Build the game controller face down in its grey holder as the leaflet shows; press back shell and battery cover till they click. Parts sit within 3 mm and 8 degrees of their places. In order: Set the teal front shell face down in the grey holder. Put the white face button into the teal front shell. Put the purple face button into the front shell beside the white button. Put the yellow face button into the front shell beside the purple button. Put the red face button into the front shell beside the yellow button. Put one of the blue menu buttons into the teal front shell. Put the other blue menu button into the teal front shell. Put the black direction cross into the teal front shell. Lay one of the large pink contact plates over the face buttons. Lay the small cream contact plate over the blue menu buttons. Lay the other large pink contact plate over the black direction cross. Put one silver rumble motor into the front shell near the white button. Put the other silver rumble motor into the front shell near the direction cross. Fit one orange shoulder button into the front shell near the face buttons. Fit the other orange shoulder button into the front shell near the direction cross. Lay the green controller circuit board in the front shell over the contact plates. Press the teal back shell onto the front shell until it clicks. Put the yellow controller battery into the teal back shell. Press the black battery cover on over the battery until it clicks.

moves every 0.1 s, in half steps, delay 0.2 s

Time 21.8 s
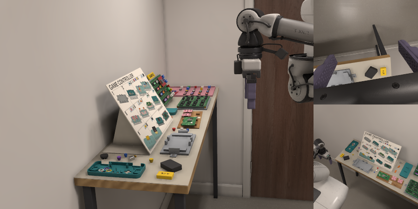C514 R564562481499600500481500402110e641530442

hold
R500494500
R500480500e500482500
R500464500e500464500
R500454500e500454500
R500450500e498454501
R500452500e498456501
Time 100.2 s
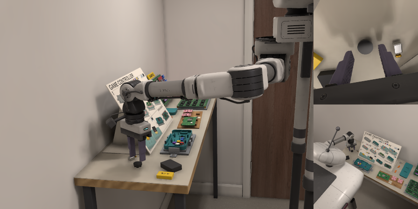C514 R477614508500600499433500574045e557543467

R500516500
R500514500
R500510500500500500482
hold
hold
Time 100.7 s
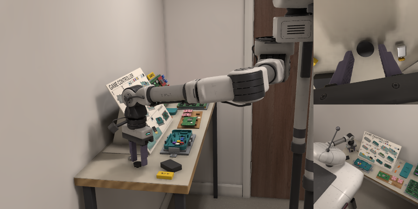C514 R478617508499600499432500574045e557545467

hold
hold
hold
R500478500500502500500
R503454503500506500500
R517446517499518498500
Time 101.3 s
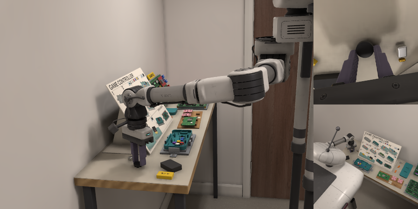C514 R478617508499600499432500574029e557545467

R531452534499532498500
R547464551500548500500e514490493
R560472562500560500500e516492492
R569480565502566499500
R574486565501568497500
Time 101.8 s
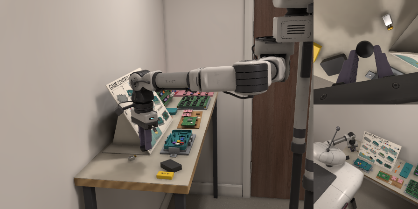C514 R485605516499600499456500590029e560540466

R576492567499568498500
R576494567500568500500
R575496565502568499500
R571500564501568497500
R563504567499568498500
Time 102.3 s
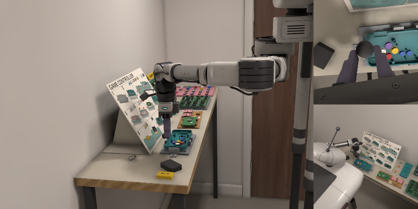C514 R505602534499600500518501598029e563537464

R556506569500566500500
R542508572500564500500
R525512572501562497500
R503520563501550497500
R489524548500536500500e452522532
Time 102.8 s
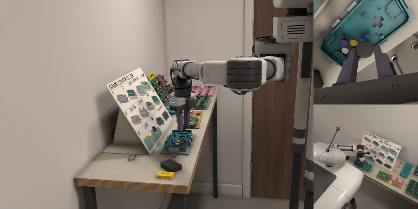C514 R520603552499600499571501570029e556537468

R488516527500520500500
R494506508
hold
hold
hold
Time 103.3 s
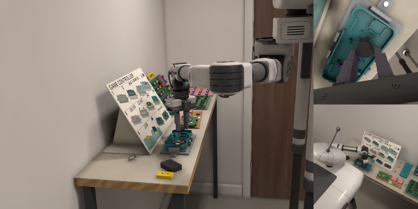C514 R518607561500600500586501552029e546541475

R500508500
R500514500
R501518502
R501520502
R500520500502498499500
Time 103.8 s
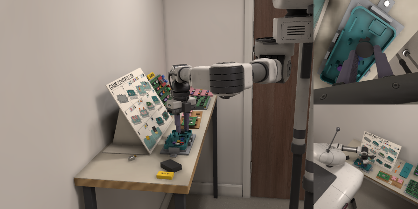C514 R518609561500600500585500552029e546542475

R500518500
R499512498
R500510500
R500508500
hold
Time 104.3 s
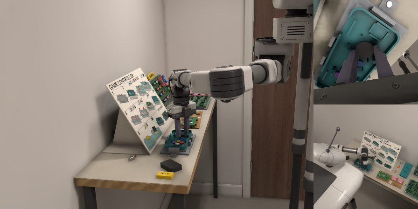C514 R519614561500600501585500553029e546544475

R500502500
hold
hold
R500500500500500500504
hold
hold
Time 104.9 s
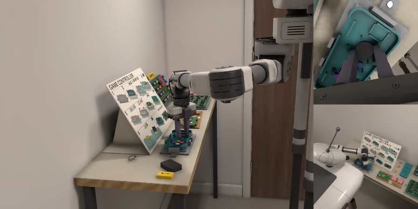C514 R519615561500600501585500553029e546545475

hold
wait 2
R500476500
R500446500500502500525
R502420506
R503410520500506500500
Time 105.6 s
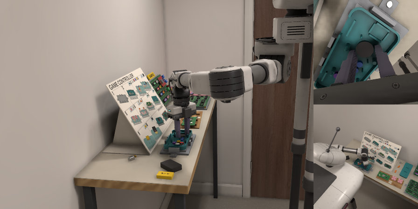C514 R519613561500600501585500553033e546544475

R506436561500518500500
R510472602498528501500
R513494629498534501500e400498609
R515502635500536500500
R514508633502538499500
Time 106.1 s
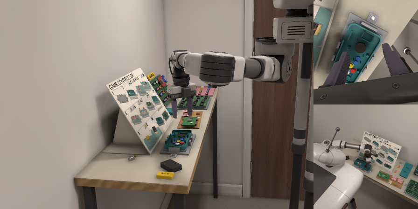C514 R520596573499600500591500542058e537534484

R514512633502538499500
R514516633500536500500
R514518633500536500500
R513522629501536502500
R513524623503534501500
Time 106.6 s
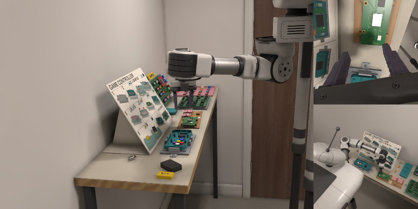C514 R524598608500600500600500509058e517535519

R510528596502526499500
R507530568502518499500
R501520534
R500508511
hold
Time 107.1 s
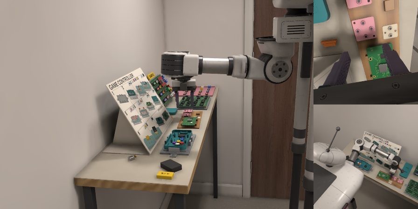C514 R528605637500600500598500483058e513540548

hold
R503510503
R508522510
R508530512
R505532509
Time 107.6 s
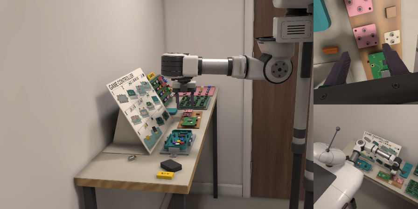C514 R528607638500600500598500482058e513541549

R503528503
R501522502
R500516500
R500512500
R500510500
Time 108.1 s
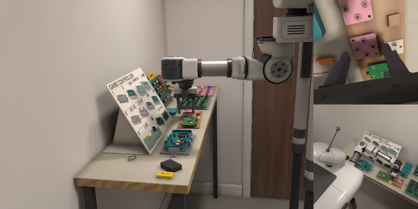C514 R529614640500600500598500482058e513544552

R500508500
hold
hold
R500500500500502500484
hold
R500500500500500500500
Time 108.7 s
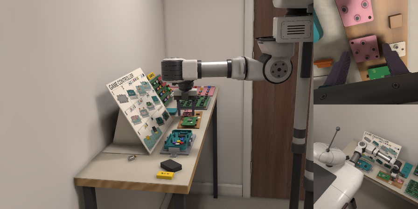C514 R529616640500600500598500482058e513545552

hold
hold
hold
hold
hold
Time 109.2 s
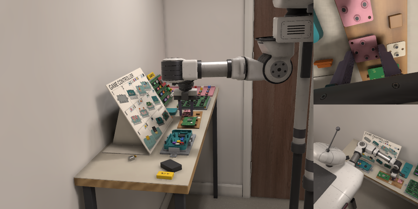C514 R529616640500600501598500481044e513545552

R499480496e499498492
R497460484
R493452449
R487458414500502500500
R482468388
R481480378
